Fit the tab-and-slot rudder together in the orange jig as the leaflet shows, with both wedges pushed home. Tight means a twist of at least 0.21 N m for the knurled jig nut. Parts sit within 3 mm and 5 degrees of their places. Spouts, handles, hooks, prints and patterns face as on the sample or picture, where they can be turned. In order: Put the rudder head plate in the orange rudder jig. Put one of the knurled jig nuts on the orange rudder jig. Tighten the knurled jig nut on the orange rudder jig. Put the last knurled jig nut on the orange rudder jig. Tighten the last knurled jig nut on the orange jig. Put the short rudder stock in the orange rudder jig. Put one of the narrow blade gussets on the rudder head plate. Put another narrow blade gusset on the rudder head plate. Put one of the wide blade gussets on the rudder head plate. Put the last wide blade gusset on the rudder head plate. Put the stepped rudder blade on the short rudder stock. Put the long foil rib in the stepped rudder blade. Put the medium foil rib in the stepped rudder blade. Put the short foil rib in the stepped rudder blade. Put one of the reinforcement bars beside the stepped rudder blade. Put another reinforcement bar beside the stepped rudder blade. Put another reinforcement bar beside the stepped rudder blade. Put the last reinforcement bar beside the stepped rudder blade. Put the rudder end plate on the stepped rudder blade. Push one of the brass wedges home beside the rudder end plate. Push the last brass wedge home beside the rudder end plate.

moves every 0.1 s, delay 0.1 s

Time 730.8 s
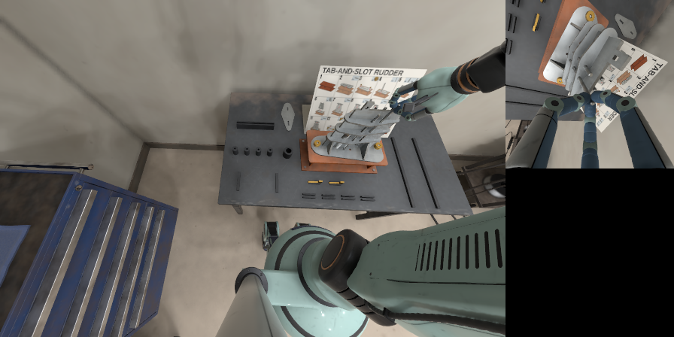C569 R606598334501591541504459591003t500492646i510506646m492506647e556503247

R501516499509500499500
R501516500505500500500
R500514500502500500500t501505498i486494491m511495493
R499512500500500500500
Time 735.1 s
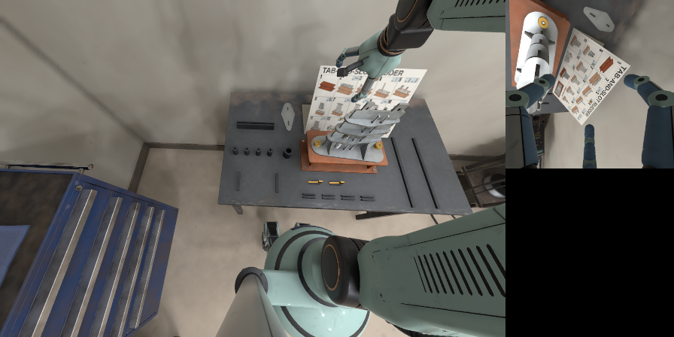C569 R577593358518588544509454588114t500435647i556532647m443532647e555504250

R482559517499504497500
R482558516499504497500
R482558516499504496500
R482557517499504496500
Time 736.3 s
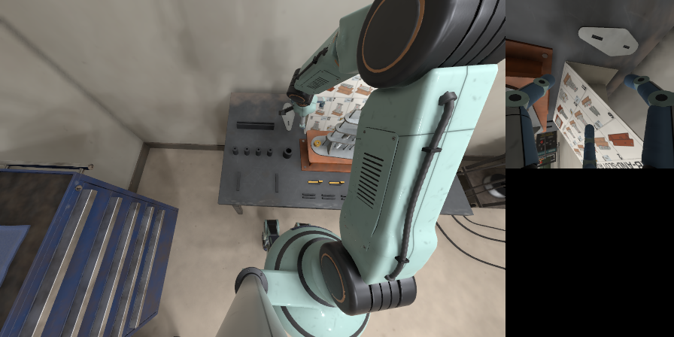C569 R558650374534587537516456589114t500435647i556532647m443532647e546528297

hold
B502502500
B507509500
B513517500
B517522500
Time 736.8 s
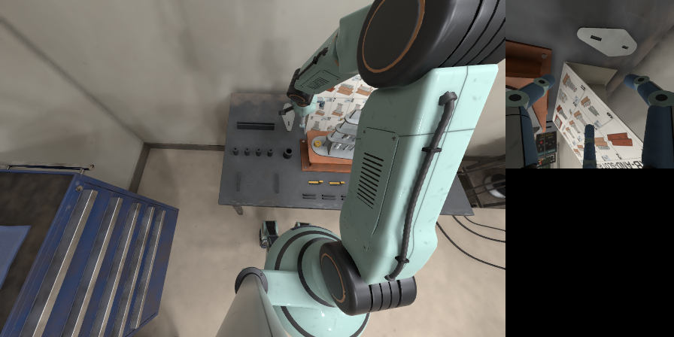C569 R558650375534587537516456588114t500435647i556532647m443532647e545528297

B516521500
B511513500
hold
hold
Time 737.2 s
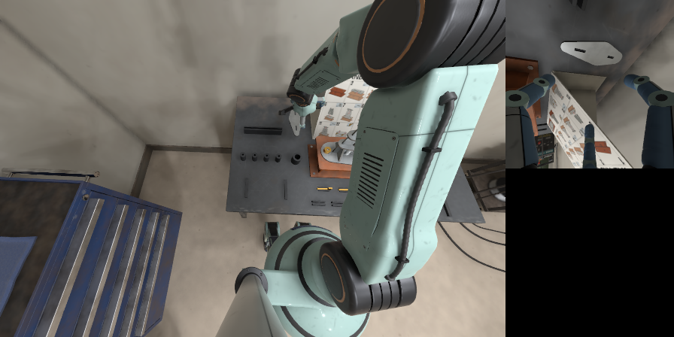C569 R559650374534587537516456589114t500435647i556532647m443532647e547528296

hold
hold
hold
hold
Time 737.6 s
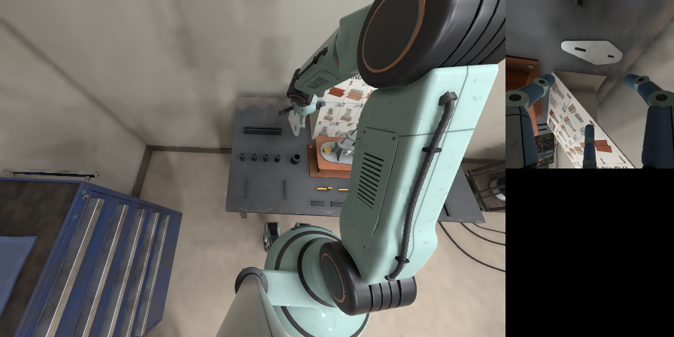C569 R558650374534587537516456589114t500435647i556532647m443532647e546528297

hold
R500489500
R500476500
R500460499
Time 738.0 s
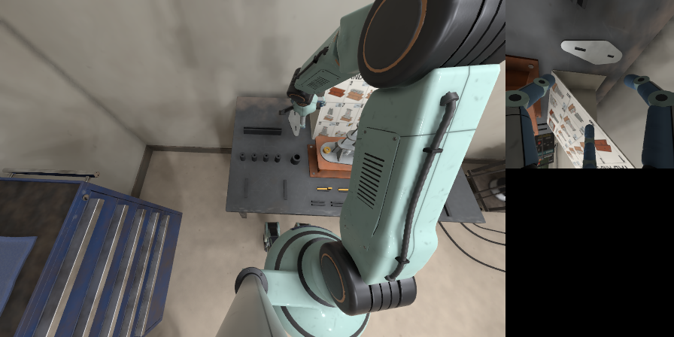C569 R558648374534587537516456589114t500435647i556532647m443532647e547527295

R500448500
R500441503
R500442509
R500450524
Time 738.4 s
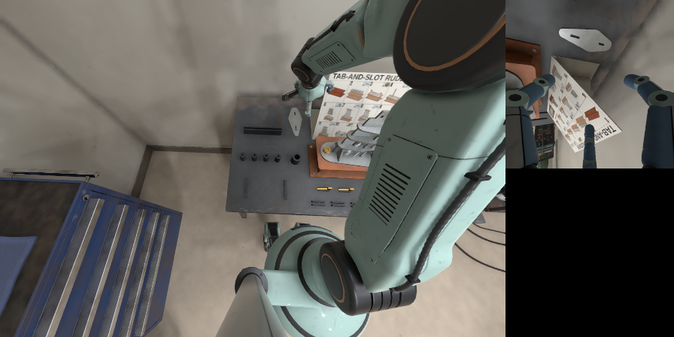C569 R558627375534586537515456588114t500435647i556532647m443532647e548518285

R501462540
R502480552
R502494559
R503510558
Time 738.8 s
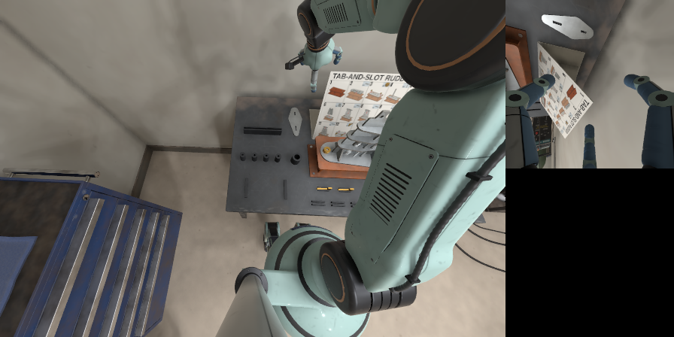C569 R559610390534587536516456589114t500435647i556532647m443532646e548521288

R503524553
R502541538
R501554521
R501560509
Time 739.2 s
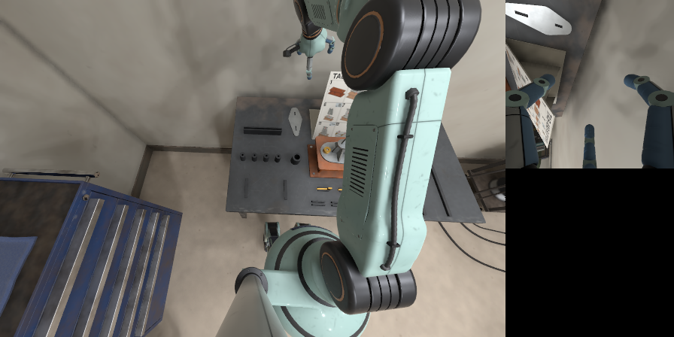C569 R560620412534587536516457589114t500435647i556532647m443532646e547539306

R501561503
R500562500
R500561500
R500554500
